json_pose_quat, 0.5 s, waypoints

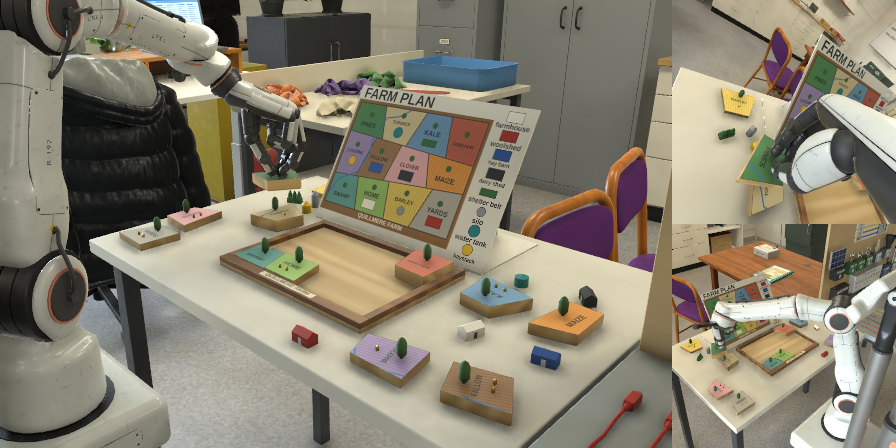R 636 177 918, 6 -5 -100, 87 -50 8, 3, tips 22 54 176, 34 79 178, 9 77 178, -14 61 80, -31 59 72. Base. Camera -195 -837 1284, 66 67 -35, 71 -70 -1
{"arm": {"position": [0.636, 0.177, 0.918], "rotation": [0.037, 0.864, 0.501, 0.015], "gripper": 0.003, "thumb": [0.022, 0.054, 0.176], "index": [0.034, 0.079, 0.178], "middle": [0.009, 0.077, 0.178], "ring": [-0.014, 0.061, 0.080], "little": [-0.031, 0.059, 0.072]}, "base": [0.000, 0.000, 0.000]}

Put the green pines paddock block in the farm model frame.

{"arm": {"position": [0.632, 0.130, 0.918], "rotation": [0.029, 0.670, 0.741, 0.032], "gripper": 0.000, "thumb": [0.022, 0.063, 0.173], "index": [0.033, 0.074, 0.176], "middle": [0.009, 0.073, 0.176], "ring": [-0.014, 0.061, 0.079], "little": [-0.030, 0.059, 0.072]}}
